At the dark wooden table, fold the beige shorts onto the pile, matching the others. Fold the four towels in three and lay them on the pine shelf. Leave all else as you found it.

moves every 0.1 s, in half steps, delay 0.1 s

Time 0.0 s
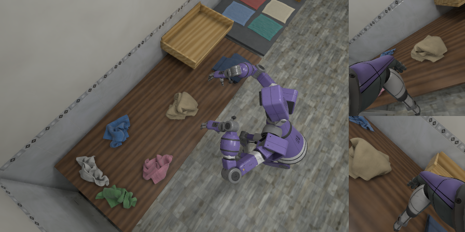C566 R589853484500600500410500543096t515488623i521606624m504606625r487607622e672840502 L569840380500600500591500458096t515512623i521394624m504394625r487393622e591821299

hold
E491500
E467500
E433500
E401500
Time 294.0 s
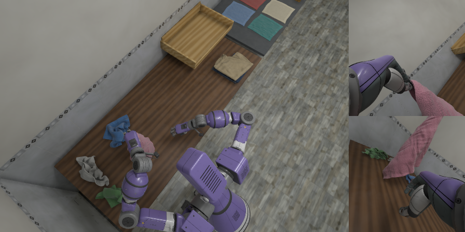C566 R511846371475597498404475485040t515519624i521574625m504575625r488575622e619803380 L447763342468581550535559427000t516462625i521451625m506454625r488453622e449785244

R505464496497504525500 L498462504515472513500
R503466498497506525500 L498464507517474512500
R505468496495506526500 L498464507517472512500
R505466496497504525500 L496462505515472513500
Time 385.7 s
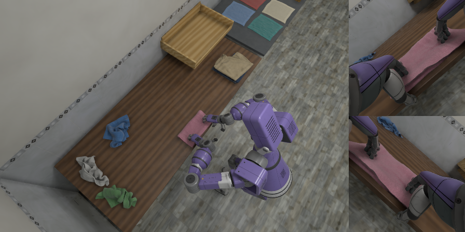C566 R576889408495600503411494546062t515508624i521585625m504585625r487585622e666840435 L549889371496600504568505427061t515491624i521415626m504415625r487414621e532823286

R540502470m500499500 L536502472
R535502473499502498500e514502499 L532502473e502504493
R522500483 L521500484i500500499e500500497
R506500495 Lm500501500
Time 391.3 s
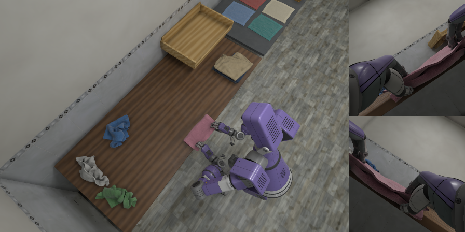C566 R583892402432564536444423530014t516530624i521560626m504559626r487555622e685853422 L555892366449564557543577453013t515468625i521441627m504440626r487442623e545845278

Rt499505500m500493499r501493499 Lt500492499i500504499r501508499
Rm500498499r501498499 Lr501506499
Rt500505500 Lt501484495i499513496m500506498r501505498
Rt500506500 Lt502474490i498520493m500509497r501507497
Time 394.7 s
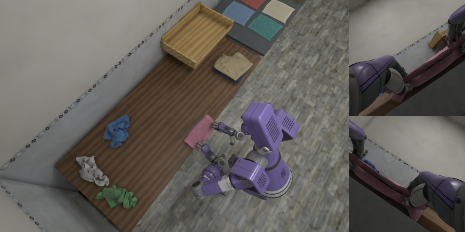C566 R583891402432564536443423530004t515542625i521562626m504559626r487553621e685852422 L555891366449564557543577452004t516463624i520444627m504442625r488445622e544845278

R495478504 L494480502498498497500
R496474505498500497500i499480492 L494476502498498497500
R496474505 L496476501496500498500r500504498
R494472505498500497500 L494472502498500497500
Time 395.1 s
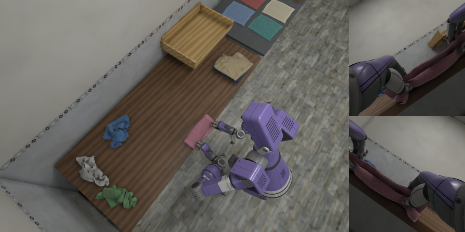C566 R582886403434566535441425531003t515542625i521562626m504559626r488551620e686850424 L554886367450566556544575451003t516462624i521444627m504443625r488447621e543842277

R489466511497502492500 L486464508496500495500e484474499
R482458516495502491500 L481458515492500493500e478466501
R481454517495500491500 L478456517490500493500e480466500
R481454517495500491500 L478456514492500493500e482468499
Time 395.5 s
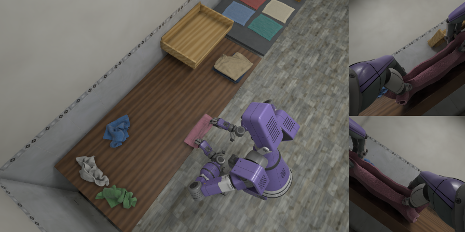C566 R579879405437571533438429533003t515542625i521561626m504559626r488551620e684848426 L551879369453571553547571448003t516462624i521444627m504444625r487447621e540837276

R479454516495500491500e478476524 L478452514492500493500e483466501
R479454516494500489500 L479454516491500492500e484466502
R479454519494500489500 L478454517491500492500e484464505
R479454519495500491500 L478454517492498493500e482464506
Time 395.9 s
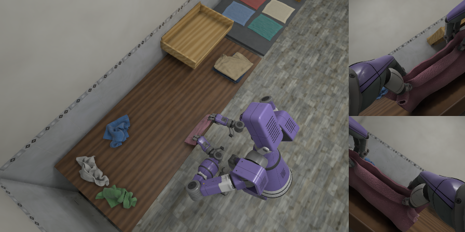C566 R574868409444577530432436536003t515542625i521561626m504559626r488551620e679842433 L546868373458577547552564443003t516462624i521444627m504444625r487447621e535828277

R476450518495500491500 L476450518492500493500
R475450520495500491500 L475448520492500493500
R473448521495502494500 L472448519494500495500
R473448524495502494500 L472450519494500495500
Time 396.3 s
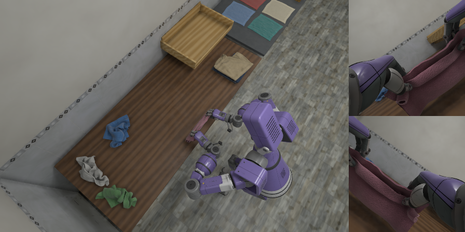C566 R569857413449582527428442538003t515542625i521561626m504559626r488551620e672837437 L541856377462582543555558439003t516462624i521444627m504444625r487447621e532820278

R473450524495500491500 L470450520494500495500e487456510
R473448524495500491500 L471448522494500495500t503469485e487452513
R473448524497500492500 L471446522492498493500
R475452520497500492500 L472452519492498493500
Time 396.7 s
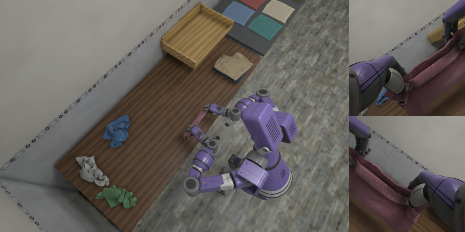C566 R563846418454585524424448540003t515541625i521561626m504558626r488551620e665831440 L535845382465585539557552437003t516462624i521444627m504444624r487447621e529810281

R485470514 L484470512
R495490506 L494490505
hold
R500500500 L499500498
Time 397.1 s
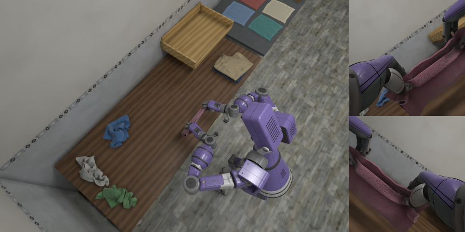C566 R561842420456587523423450540003t515541625i521561626m504558626r488551620e663828441 L533841383467587537558550436003t516463624i521444627m504444624r487447621e529807282

hold
hold
hold
hold
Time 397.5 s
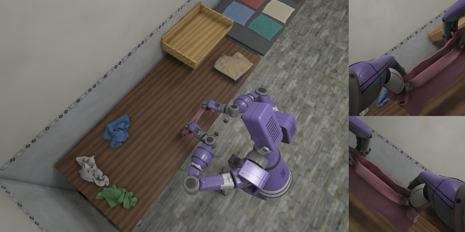C566 R561842420456587523423450540003t515541625i521561626m504558626r488551620e662829441 L533842383467587537558550436003t516463624i521444627m504444624r487447621e529807282

hold
hold
hold
hold
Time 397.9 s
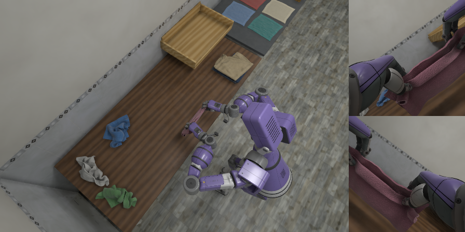C566 R561842420456587523423450540003t515541625i521561626m504558626r488551620e662829441 L533842383467587537558550436003t516463624i521444627m504444624r487447621e529808282

hold
hold
hold
hold
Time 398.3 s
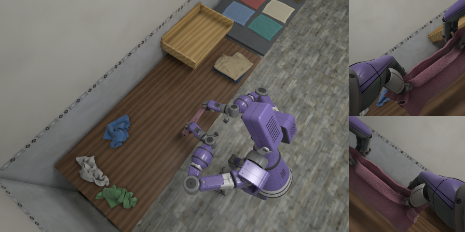C566 R561842420456587523423450540003t515541625i521561626m504558626r488551620e662829441 L533842383467587537558550436003t516463624i521444627m504444624r487447621e529808282

R496474505502502503500e492484506 L492472503502500503500
R489446509503502508500 L488444507506498505500
R487432510503502508500 L485432507508498507500
R487434510505502506500 L485436507505498506500e497468500
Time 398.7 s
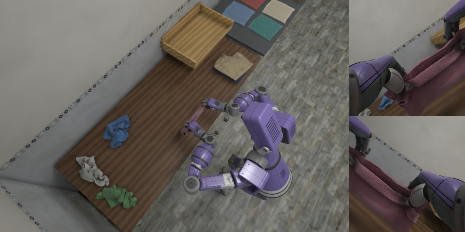C566 R559832421453584525426446540003t515541625i521561626m504558626r488551620e660825443 L531832385464584540557554438003t516462624i521444627m504444624r487447621e528804282

R486432511506502508500 L486434508505498506500e497466502
R486434511505502509500 L486434508508498507500e498470501
R487434510505502509500 L483434508508498507500
R487434510505502509500 L483434508508498507500
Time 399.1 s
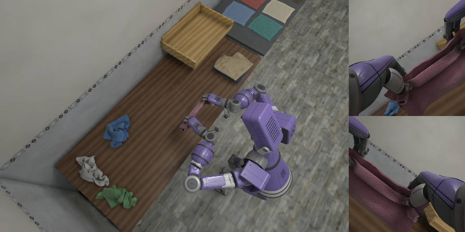C566 R556818423448580529429440538003t515542625i521561626m504559626r488551620e655820444 L527818386459580543555559441003t516462624i521444627m504444625r487447621e528797282

R487434510505502509500 L486432508508498507500
R487434510506502508500e477468503 L486432508508498507500
R487432510505502509500e480466503 L483434508506498508500
R487438510503502508500 L485440507505498506500
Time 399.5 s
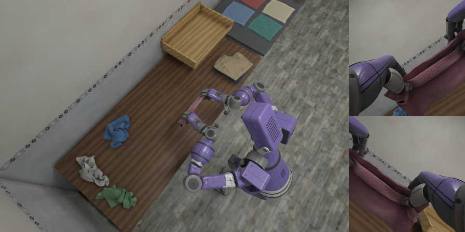C566 R553805425444577532433436537003t515542625i521561626m504559626r488551620e651816444 L525805388456577547553564445003t516462624i521444627m504444625r487447621e528794283

R492462506 L491460505
R497488502501502502500
L499498498501500502500
L499500498
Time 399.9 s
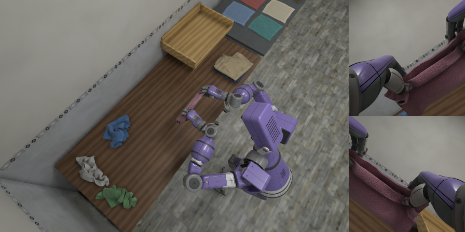C566 R551798425442575533435434537003t515542625i521561626m504559626r488551620e648812444 L523798389454575548552566446003t516462624i521444627m504444625r487447621e528790284

hold
hold
hold
hold
